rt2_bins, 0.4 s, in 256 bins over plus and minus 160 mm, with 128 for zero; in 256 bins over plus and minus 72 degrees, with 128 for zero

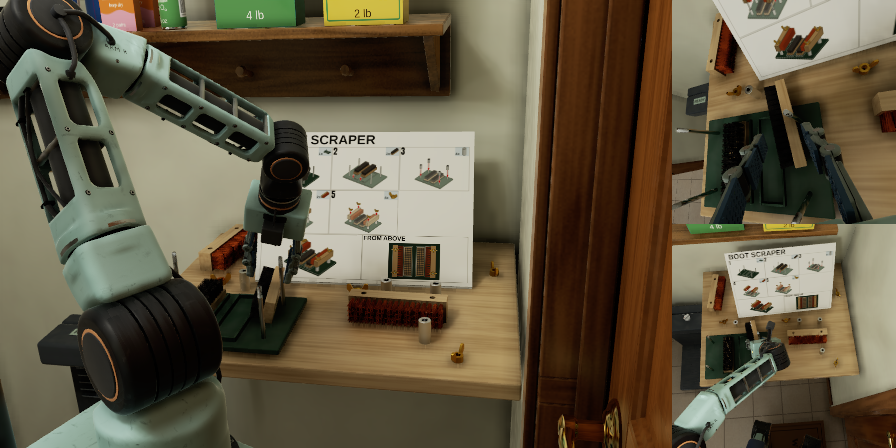R 489 220 922, 32 42 -85, 49 -84 -23, 51. Base. Camera -380 -496 1414, 78 52 -35, 54 -84 -5

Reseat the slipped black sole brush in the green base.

0 125 132 106 128 128 128 161 128 128 128
